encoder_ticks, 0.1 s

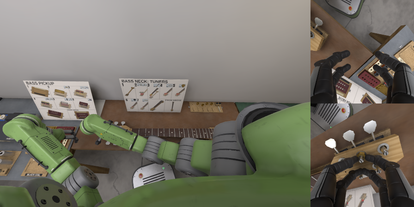R joints -54 19 18 67 119 133 133, 407 168 62, 16 -13 -98, 65 76 0, 13, tips 15 -15 145, 18 14 145, -18 5 145, -18 -5 145. L joints 35 -28 78 61 123 145 21, 385 411 135, 0 0 -100, -39 92 0, 55, tips 19 36 147, 18 -36 147, -18 -36 147, -18 35 147. Torso joints 833. Base. Head -16 57. Camera 99 -18 786, 52 -15 -84, -28 -96 0
1429,2266,2256,2808,3401,3556,3558,13,15,-15,145,18,14,145,-18,5,145,-18,-5,145,2448,1732,2938,2737,3445,3693,2282,55,19,36,147,18,-36,147,-18,-36,147,-18,35,147,833,0,0,2048,1866,2697

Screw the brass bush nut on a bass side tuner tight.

1428,2269,2248,2805,3404,3551,3582,0,18,10,133,18,-20,125,-18,-28,122,-18,28,122,2448,1734,2938,2735,3445,3693,2281,55,19,36,147,18,-35,146,-18,-36,147,-18,35,147,832,0,0,2048,1866,2697
